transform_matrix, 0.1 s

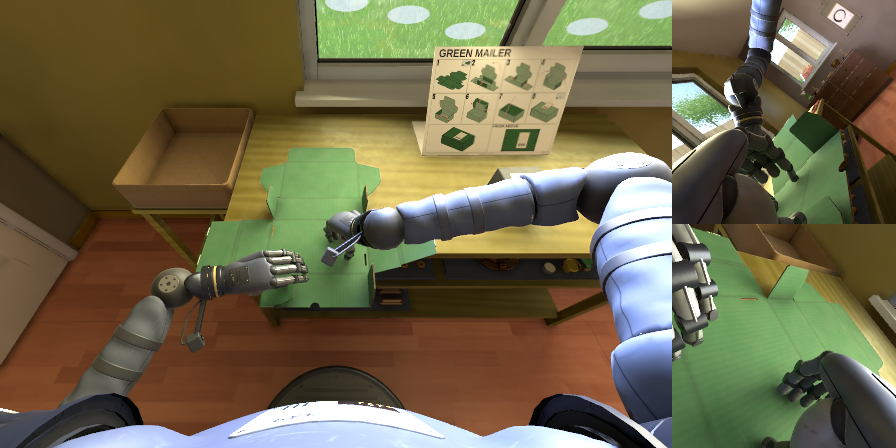R 459 -10 17, 1 1 -100, 83 56 1, 46, tips 15 18 124, 21 79 126, 4 78 125, -12 80 122, -27 82 109. L 361 96 41, 33 -62 -72, 1 76 -65, 46, tips 15 -18 124, 21 -80 125, 4 -80 125, -12 -80 122, -28 -82 109. Base. Head 0 54. Camera 121 0 585, 58 0 -81, 0 -100 0
right matrix: -0.563 0.827 0.006 0.459 0.827 0.563 0.011 -0.010 0.006 0.011 -1.000 0.017; gripper: 0.046; thumb: 0.015 0.018 0.124; index: 0.021 0.079 0.126; middle: 0.004 0.078 0.125; ring: -0.012 0.080 0.122; little: -0.027 0.082 0.109
left matrix: -0.944 0.014 0.330 0.361 -0.204 0.762 -0.615 0.096 -0.260 -0.648 -0.716 0.041; gripper: 0.046; thumb: 0.015 -0.018 0.124; index: 0.021 -0.080 0.125; middle: 0.004 -0.080 0.125; ring: -0.012 -0.080 0.122; little: -0.028 -0.082 0.109
base: 0.000 0.000 0.000
head: 0.001 0.950

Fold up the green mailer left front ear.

right matrix: -0.561 0.828 -0.009 0.458 0.828 0.561 -0.006 -0.012 0.001 -0.011 -1.000 0.007; gripper: 0.049; thumb: 0.015 0.016 0.125; middle: 0.004 0.079 0.125; little: -0.027 0.081 0.109
left matrix: -0.940 0.000 0.342 0.362 -0.226 0.750 -0.621 0.110 -0.257 -0.661 -0.705 0.059; gripper: 0.053; thumb: 0.016 -0.011 0.125; middle: 0.004 -0.079 0.126; little: -0.027 -0.081 0.109
